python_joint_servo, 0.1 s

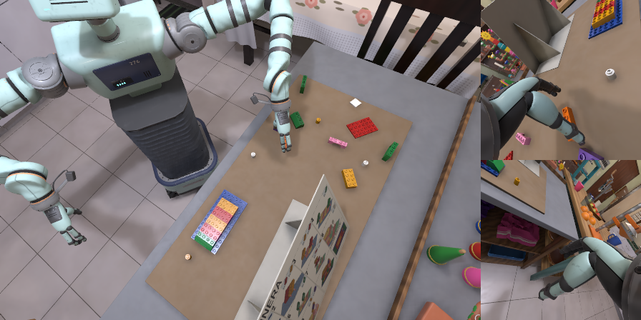R joints 79 89 -67 121 79 -70 82, 543 -289 91, 0 0 -100, 100 0 0, 76, tips 12 -5 104, 17 84 105, 3 84 105. L joints 22 106 -22 117 84 -43 49, 493 406 65, 0 0 -100, -100 9 0, 81, tips 13 10 103, 17 -89 104, 3 -89 105. Torso joints 147. Base. Camera 877 150 819, -43 11 -90, 37 93 -6
right.servo_j([1.382, 1.547, -1.172, 2.106, 1.386, -1.215, 1.431])
right.gripper.move(0.076)
right.move_thumb(0.012, -0.005, 0.104)
right.move_index(0.017, 0.084, 0.105)
right.move_middle(0.003, 0.084, 0.105)
left.servo_j([0.382, 1.850, -0.385, 2.047, 1.474, -0.750, 0.863])
left.gripper.move(0.081)
left.move_thumb(0.013, 0.010, 0.103)
left.move_index(0.017, -0.089, 0.104)
left.move_middle(0.003, -0.089, 0.105)
torso.move(0.147)
base.move(0.000, 0.000, 0.000)

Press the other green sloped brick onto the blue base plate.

right.servo_j([1.384, 1.547, -1.171, 2.106, 1.387, -1.218, 1.431])
right.gripper.move(0.077)
left.servo_j([0.293, 2.127, -0.546, 2.027, 1.654, -0.337, 0.567])
left.gripper.move(0.080)
left.move_thumb(0.013, 0.011, 0.104)
left.move_middle(0.004, -0.089, 0.105)
